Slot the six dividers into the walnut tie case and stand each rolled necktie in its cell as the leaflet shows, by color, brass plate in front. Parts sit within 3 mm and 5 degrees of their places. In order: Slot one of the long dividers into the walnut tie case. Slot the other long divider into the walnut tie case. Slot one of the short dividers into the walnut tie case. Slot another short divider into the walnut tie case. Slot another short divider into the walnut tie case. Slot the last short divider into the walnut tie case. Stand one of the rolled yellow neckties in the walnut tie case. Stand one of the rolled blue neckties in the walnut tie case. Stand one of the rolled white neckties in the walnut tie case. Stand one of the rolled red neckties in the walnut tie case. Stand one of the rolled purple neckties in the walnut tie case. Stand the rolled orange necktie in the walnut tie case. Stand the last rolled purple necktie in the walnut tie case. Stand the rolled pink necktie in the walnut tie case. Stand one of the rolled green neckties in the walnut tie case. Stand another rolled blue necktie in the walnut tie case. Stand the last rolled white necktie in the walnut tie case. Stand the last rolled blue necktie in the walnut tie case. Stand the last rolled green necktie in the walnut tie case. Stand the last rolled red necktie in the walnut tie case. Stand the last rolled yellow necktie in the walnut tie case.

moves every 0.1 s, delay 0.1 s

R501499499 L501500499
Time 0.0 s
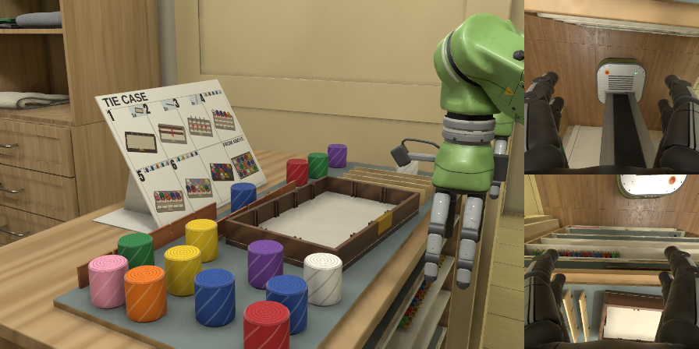C516 R613569486500600500456500410126t518426647i518574647m482574647r482426647e666533437 L568569404500600500544500590126t518574647i518426647m482426647r482574647e620531352

hold
Re499504501
hold
hold
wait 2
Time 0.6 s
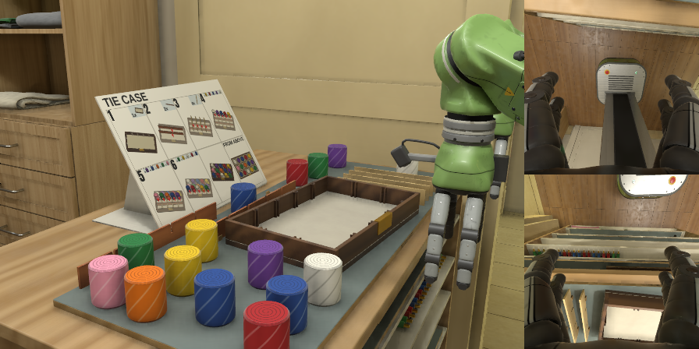C516 R613569486500600500456500410126t518426647i518574647m482574647r482426647e666534438 L569570404500600500544500590126t518574647i518426647m482426647r482574647e620531352

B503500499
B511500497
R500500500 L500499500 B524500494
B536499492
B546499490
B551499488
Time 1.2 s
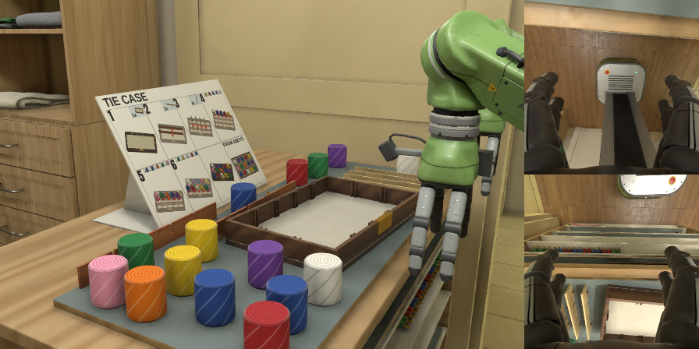C516 R609569490499600500454500411126t518426647i518574647m482574647r482426647e659534442 L563569408499600500546500589126t518574647i518426647m482426647r482574647e612531356

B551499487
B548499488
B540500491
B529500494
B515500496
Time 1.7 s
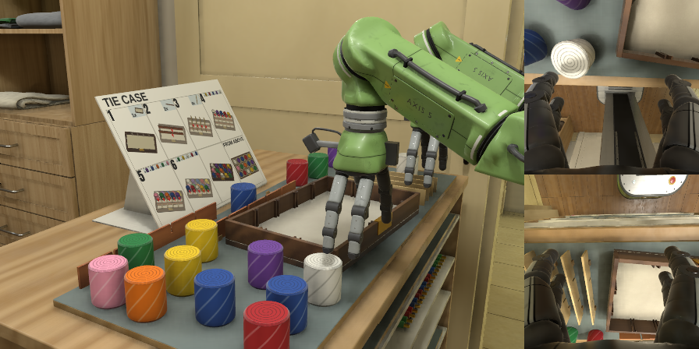C516 R588570506500600500451500413126t518426647i518574647m482574647r482426647e640534453 L539570426500600500549500587126t518574647i518426647m482426647r482574647e589531370

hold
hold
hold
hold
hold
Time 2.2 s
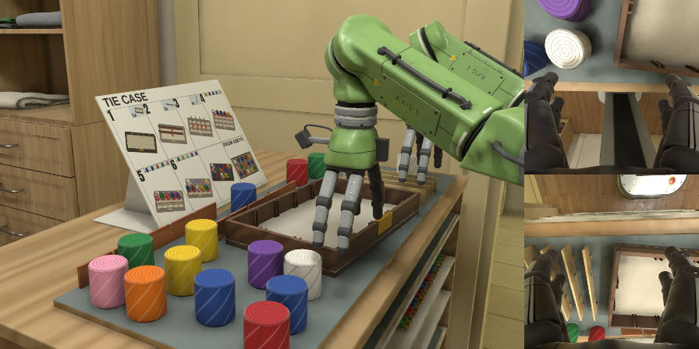C516 R588569507500600500450500413126t518426647i518574647m482574647r482426647e637534455 L538569427500600500550500587126t518574647i518426647m482426647r482574647e585531372

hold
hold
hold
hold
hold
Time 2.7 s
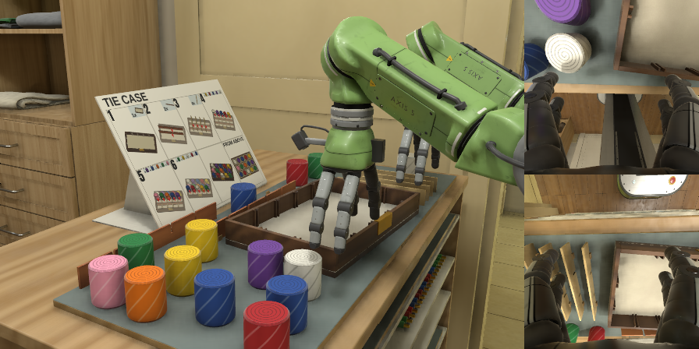C516 R586569507500600500450500413126t518426647i518574647m482574647r482426647e637534455 L537569428500600500550500587126t518574647i518426647m482426647r482574647e585531372

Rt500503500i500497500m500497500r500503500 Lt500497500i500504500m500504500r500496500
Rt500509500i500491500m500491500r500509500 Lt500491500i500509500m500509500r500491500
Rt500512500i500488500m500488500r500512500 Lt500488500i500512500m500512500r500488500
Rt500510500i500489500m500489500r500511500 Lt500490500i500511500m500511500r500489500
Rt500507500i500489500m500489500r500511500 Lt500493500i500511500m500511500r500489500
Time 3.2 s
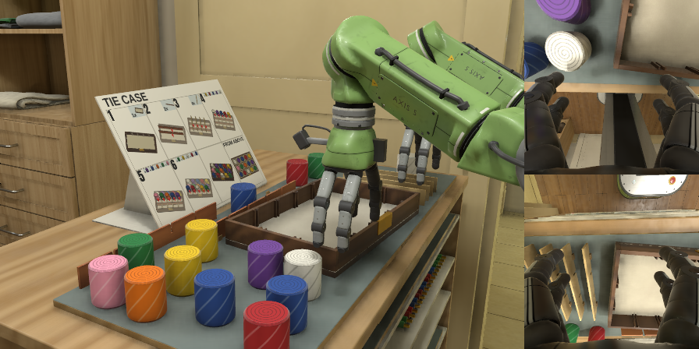C516 R587569507500600500450500413114t518435647i518565647m482565647r482435647e637534455 L537569428500600500550500587114t518565647i518435647m482435647r482565647e585531372

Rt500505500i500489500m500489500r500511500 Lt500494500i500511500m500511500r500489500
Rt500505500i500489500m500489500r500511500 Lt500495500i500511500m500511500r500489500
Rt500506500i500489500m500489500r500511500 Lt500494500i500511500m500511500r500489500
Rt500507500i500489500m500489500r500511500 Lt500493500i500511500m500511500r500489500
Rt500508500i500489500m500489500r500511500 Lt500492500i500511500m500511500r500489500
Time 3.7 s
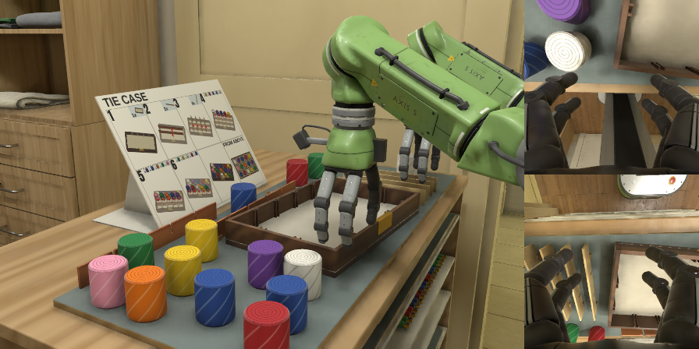C516 R587569507500600500450500413087t518445647i518548647m482548647r482452647e637534455 L537569428500600500550500587087t518555647i518452647m482452647r482548647e585531372

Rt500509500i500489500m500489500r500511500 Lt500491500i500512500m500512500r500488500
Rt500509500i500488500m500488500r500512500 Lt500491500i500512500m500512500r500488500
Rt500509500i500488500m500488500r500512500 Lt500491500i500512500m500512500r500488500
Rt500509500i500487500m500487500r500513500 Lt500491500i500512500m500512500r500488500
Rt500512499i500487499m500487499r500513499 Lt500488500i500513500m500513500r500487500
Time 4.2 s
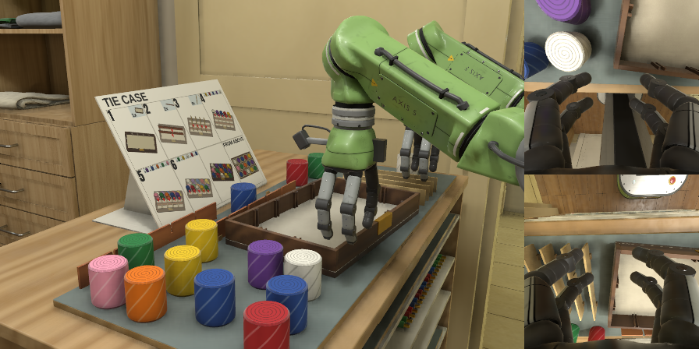C516 R587569507500600500450500413057t518459647i518531647m482531647r482469647e637534455 L537569428500600500550500587056t518541647i518469647m482469647r482531647e585531372

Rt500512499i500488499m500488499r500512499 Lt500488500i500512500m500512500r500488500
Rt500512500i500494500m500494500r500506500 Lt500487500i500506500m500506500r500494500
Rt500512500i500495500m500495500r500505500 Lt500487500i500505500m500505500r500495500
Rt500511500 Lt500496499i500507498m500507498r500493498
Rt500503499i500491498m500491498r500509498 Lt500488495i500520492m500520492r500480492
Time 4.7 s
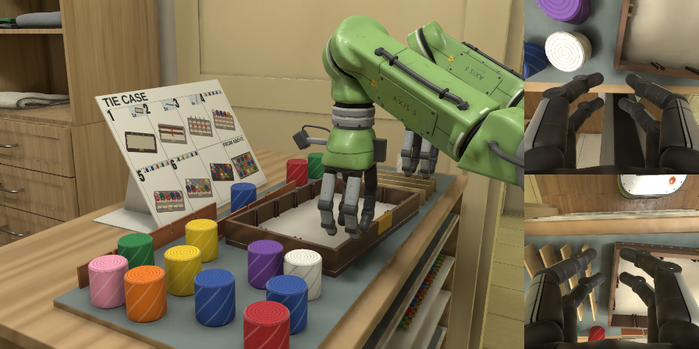C516 R587569507500600500450500413025t518477647i518517647m482517647r482483647e637534455 L537569428500600500550500587024t518522647i518483647m482483647r482517647e585531372

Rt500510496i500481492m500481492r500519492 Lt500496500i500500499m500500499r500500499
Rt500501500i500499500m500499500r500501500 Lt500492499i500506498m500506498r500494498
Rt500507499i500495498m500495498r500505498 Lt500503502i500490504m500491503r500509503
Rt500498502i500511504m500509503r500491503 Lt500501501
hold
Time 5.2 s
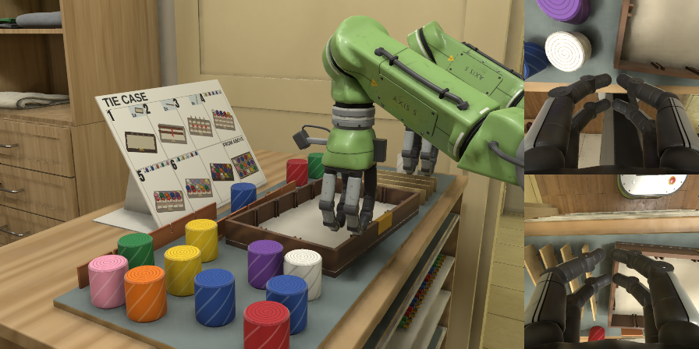C516 R587569507500600500450500413006t518486645i518507644m482508644r482492644e637534455 L537569428500600500550500587006t518513645i518492644m482491644r482509644e585531372

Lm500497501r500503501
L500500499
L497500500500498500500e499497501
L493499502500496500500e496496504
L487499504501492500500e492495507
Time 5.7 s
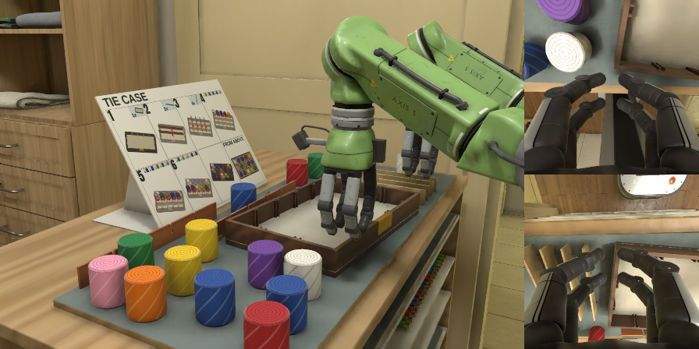C516 R587569507500600500450500413014t518485646i518515646m482515646r482485646e637534455 L537569428500600500549500587014t518515647i518485647m482484646r482516646e585530373

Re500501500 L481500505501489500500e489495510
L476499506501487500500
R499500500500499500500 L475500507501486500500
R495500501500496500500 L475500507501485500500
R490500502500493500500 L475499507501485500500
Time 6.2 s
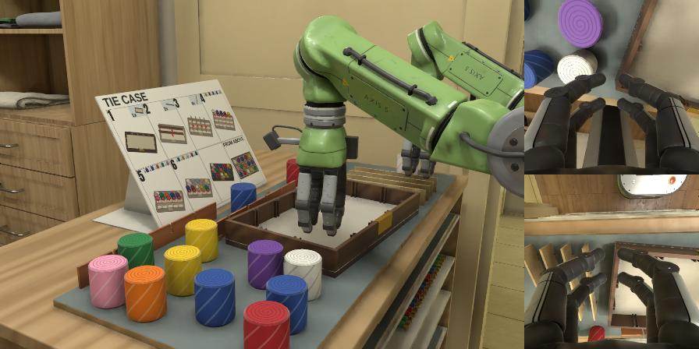C516 R586569507500600500451500413015t518485646i518515646m482515646r482485646e636534455 L526569431501600501531499595014t518515647i518485647m482484646r482516646e578529378

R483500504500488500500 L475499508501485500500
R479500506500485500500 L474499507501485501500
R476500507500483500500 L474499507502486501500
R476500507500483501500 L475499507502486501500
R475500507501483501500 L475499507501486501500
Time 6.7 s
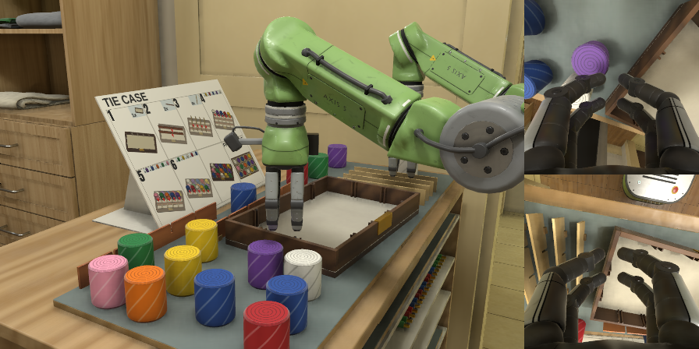C516 R577570510501600500471500404015t518485646i518515646m482515646r482485646e630533461 L512569435501600503505497600014t518515647i518485647m482484646r482516646e568529385

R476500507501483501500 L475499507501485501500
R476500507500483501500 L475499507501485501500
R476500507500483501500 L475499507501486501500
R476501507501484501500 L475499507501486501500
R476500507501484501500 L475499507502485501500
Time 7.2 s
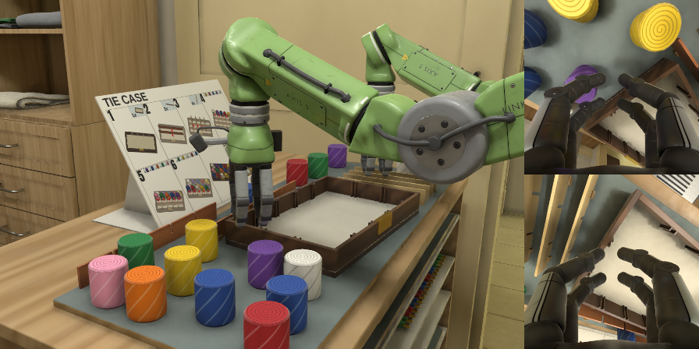C516 R564571514500600500502500400015t518485646i518515646m482515646r482485646e621532468 L499570439499600504478496598014t518515647i518485647m482484646r482516646e558528391

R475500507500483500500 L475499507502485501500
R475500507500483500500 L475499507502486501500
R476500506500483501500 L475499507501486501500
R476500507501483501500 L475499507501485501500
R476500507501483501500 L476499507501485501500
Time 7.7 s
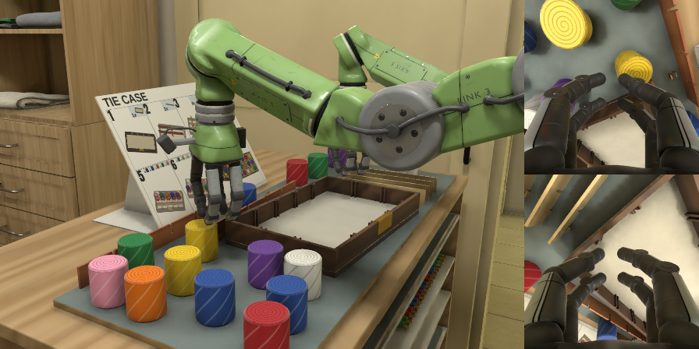C516 R550571518501600499531499405015t518485646i518515646m482515646r482485646e610529474 L485570443498600506454494588014t518515647i518485647m482484646r482516646e548525397

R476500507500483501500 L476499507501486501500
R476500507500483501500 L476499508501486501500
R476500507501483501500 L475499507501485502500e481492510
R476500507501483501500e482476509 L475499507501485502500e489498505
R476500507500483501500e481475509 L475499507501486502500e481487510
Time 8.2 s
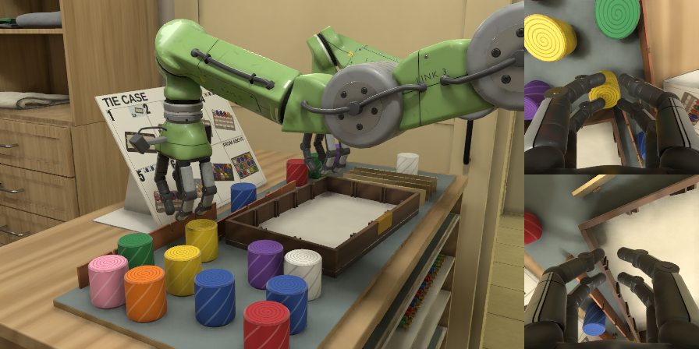C516 R537572522501600500559500419015t518485646i518515646m482515646r482485646e600525479 L471570447495600506432493573014t518515647i518485647m482484646r482516646e538520402

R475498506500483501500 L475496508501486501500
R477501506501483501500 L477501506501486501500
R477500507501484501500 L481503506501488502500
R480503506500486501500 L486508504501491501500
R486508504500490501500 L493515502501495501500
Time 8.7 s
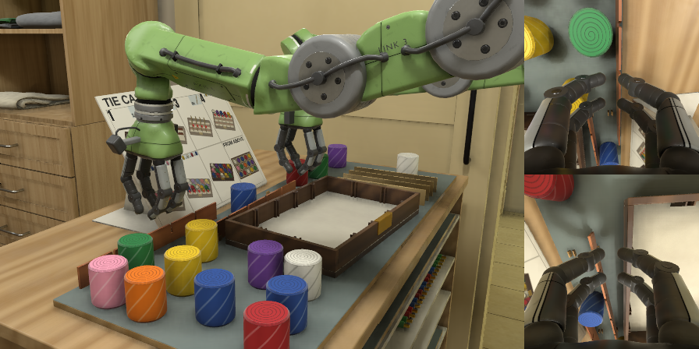C516 R524573526501600500581499441015t518485646i518515646m482515646r482485646e589515484 L458571451492600505416491554014t518515647i518485647m482484646r482516646e529511406

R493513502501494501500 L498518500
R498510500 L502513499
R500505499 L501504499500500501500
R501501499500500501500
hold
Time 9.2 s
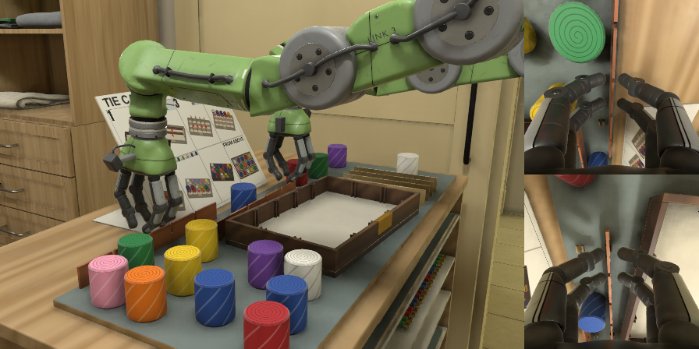C516 R519577527500600500586500450015t518485646i518515646m482515646r482485646e586515486 L456577452491600505414490550014t518515647i518485647m482484646r482516646e527510407

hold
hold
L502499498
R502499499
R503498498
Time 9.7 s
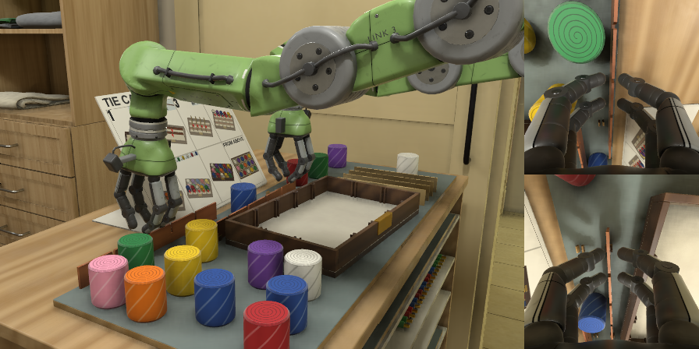C516 R519578527500600500587500450015t518485646i518515646m482515646r482485646e586515486 L456577452491599505414490550014t518515647i518485647m482484646r482516646e527510407

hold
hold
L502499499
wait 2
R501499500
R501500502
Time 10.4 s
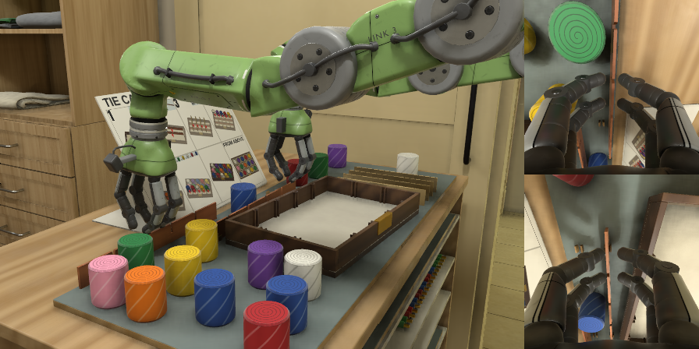C516 R520577527500600500587500450015t518485646i518515646m482515646r482485646e586515486 L456577452491599505414490550014t518515647i518485647m482484646r482516646e527510407

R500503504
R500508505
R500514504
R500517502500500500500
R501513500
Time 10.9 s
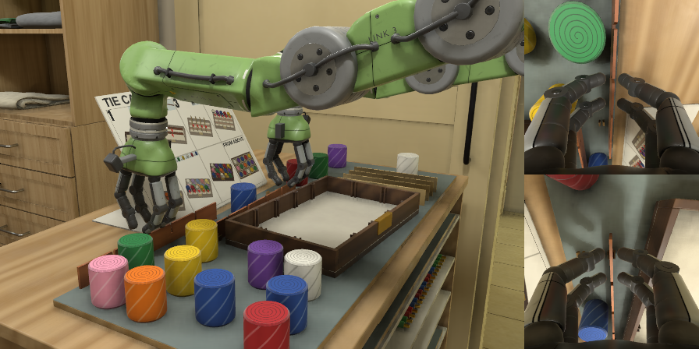C516 R519582529500600500587500450015t518485646i518515646m482515646r482485646e585515487 L456577452491599505414490550014t518515647i518485647m482484646r482516646e527510407

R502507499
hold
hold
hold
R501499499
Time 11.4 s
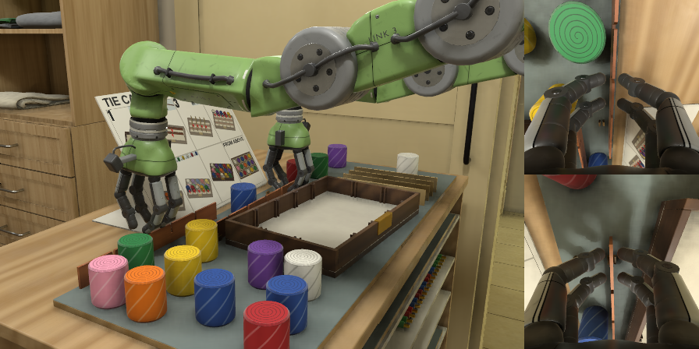C516 R519585529500600500587500450015t518485646i518515646m482515646r482485646e585516488 L456577452491599505414490550014t518515647i518485647m482484646r482516646e527510407

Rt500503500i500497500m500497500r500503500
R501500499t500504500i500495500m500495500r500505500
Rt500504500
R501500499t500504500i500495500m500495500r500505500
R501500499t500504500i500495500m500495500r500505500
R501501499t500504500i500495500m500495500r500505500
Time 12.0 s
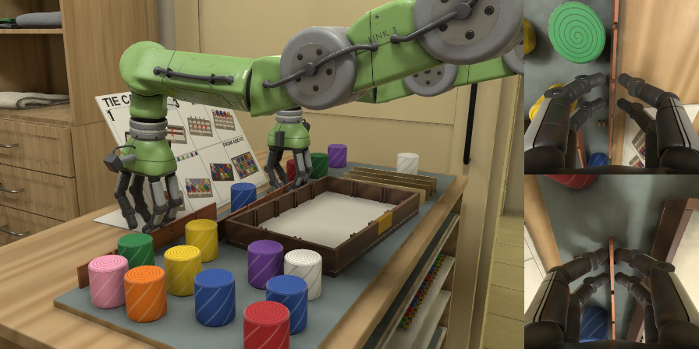C516 R519585529500600500587500450005t518489646i518510647m482511646r482489646e585516488 L456577452491599505414490550014t518515647i518485647m482484646r482516646e527510407

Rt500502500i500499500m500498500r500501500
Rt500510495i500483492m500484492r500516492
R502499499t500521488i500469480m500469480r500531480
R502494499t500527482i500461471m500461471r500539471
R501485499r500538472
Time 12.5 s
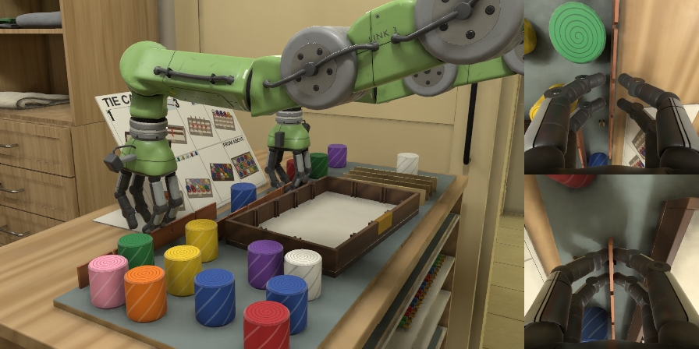C516 R519586529500600500587500450000t518493646i518507646m482507646r482493646e585516488 L456577452491599505414490550014t518515647i518485647m482484646r482516646e527510407

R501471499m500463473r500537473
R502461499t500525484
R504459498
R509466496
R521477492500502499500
